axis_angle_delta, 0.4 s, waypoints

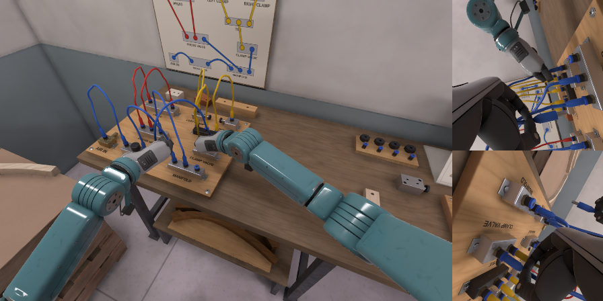R 669 -22 100, 90 -9 -43, 0 98 -19, 0, tips 19 38 106, 19 52 108, 7 45 63. L 590 127 162, 90 13 -41, -25 93 -27, 0, tips 18 -38 106, 19 -52 108, 7 -45 63. Base. Head -7 46. Camera 133 -10 585, 69 -9 -72, -13 -99 0

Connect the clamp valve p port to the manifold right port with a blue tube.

right position: 0.0 0.0 0.4; rotation: 0.56 -0.74 -0.38 0.2; gripper: 0.0; thumb: 0.3 2.1 -1.4; index: 0.4 -1.9 -1.5; middle: 0.0 0.1 0.0
left position: 0.1 0.0 0.1; gripper: 0.0; thumb: 0.3 -2.4 -1.7; index: 0.6 2.2 -1.9; middle: 0.0 0.0 0.0
base: 0.0 0.0 0.0
